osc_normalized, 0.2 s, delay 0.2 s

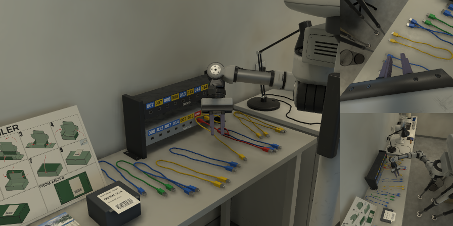R 611 -37 897, -42 40 -82, 70 71 0, 24. Camera -183 848 1457, 71 -60 -38, -65 -76 -3

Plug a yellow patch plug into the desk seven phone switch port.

[-0.106, 0.101, -0.046, 0.000, -0.001, 0.376, 0.56]
